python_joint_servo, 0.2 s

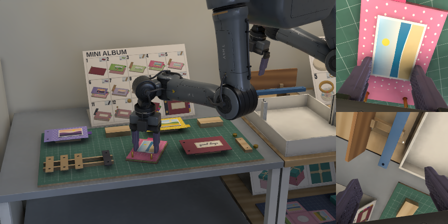R joints -31 -3 4 142 2 -101 -97, 278 -262 193, 18 0 -98, -98 0 -18, 94. L joints -16 1 -4 106 65 -90 61, 296 297 30, 0 0 -100, -85 -52 0, 59. Torso joints 662. Base. Camera -705 1205 702, 65 -66 -37, -71 -70 -1
right.servo_j([-0.536, -0.051, 0.064, 2.475, 0.036, -1.760, -1.685])
right.gripper.move(0.094)
left.servo_j([-0.281, 0.024, -0.078, 1.851, 1.138, -1.572, 1.063])
left.gripper.move(0.059)
torso.move(0.662)
base.move(0.000, 0.000, 0.000)

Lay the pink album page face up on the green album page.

left.gripper.move(0.074)
